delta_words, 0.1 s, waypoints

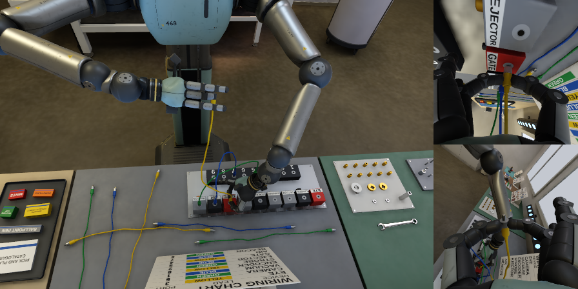R 23 525 520, 98 17 9, 18 -63 -75, 6, tips 0 -14 128, 23 79 145, 0 9 131, -23 81 144. L 100 974 400, -49 87 -7, 20 3 -98, 7, tips 0 15 129, 23 -79 145, 0 -10 130, -23 -81 144. Base. Camera 1049, 4 83 56, 100 -5 0

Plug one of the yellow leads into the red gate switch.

R right 1 near 2 tipaway 1 close 6t500516488i500500500m500476481r500500500 L right 2 down 15 away 1 tipaway 0 close 7t500484491i500500500m500527477r500500500 B500500500
